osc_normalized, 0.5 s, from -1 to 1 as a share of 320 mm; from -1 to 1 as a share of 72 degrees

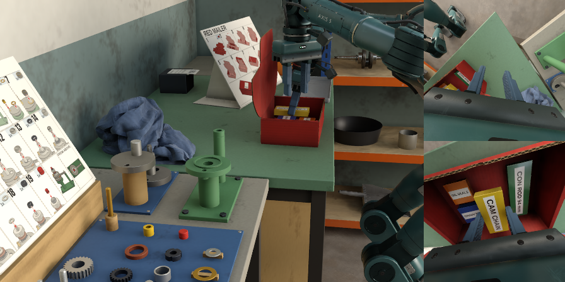R 443 73 75, 21 0 -98, 3 100 0, 44. L 414 325 199, 0 -1 -100, 78 62 -1, 37. Base. Camera 310 1572 523, 23 -91 -34, -97 -24 -3

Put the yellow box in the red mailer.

[0.000, -0.001, -0.151, -0.007, -0.002, 0.000, -0.08, 0.000, 0.000, 0.000, 0.000, 0.000, 0.000, 0.33, 0.000, 0.000, 0.000]
